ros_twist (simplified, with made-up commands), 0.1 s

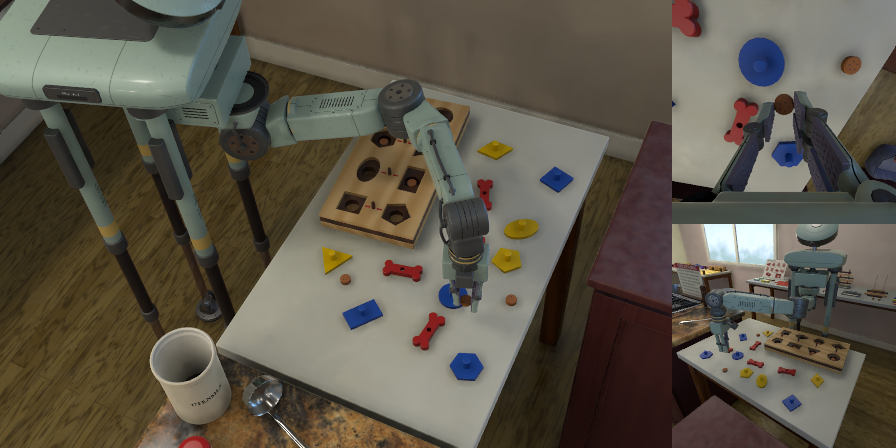R 747 -304 68, 1 0 -100, 100 6 1, 21. Base. Camera 849 -1255 1501, -22 59 -78, 97 22 -10

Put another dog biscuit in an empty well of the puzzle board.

twist: {linear: {x: -0.143, y: 0.162, z: 0.042}, angular: {x: 0.00, y: 0.00, z: 0.00}}
gripper: {position: 0.016}
cmd_vel: {linear: {x: 0.000, y: 0.000}, angular: {z: 0.00}}
